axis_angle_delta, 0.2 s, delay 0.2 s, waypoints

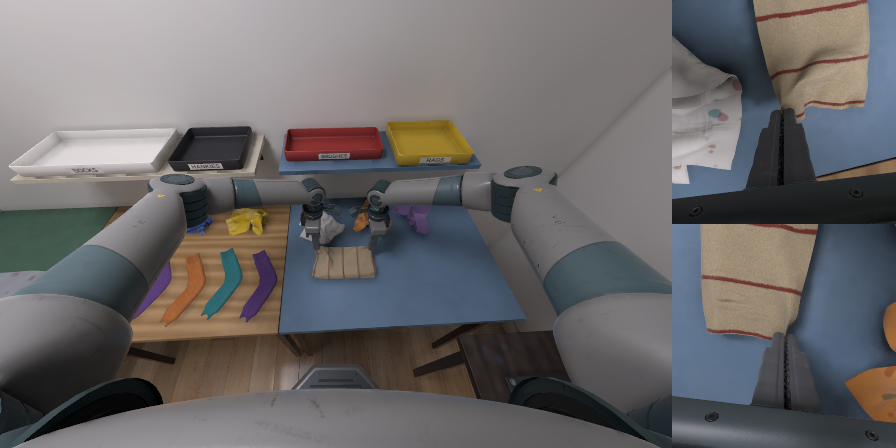R 608 -141 59, -11 0 -99, 99 0 -11, 2. L 611 76 64, -11 0 -99, -99 1 11, 2. Base. Head 0 52. Camera 133 -1 807, 62 0 -79, 0 -100 0

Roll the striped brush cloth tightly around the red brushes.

right position: 0.2 0.0 -0.7; rotation: 0.02 -1.00 0.05 0.4; gripper: 0.5
left position: 0.2 0.0 -0.8; rotation: -0.15 -0.99 -0.04 0.4; gripper: 0.5
base: -0.1 -0.1 0.0
head: 0.0 -0.1
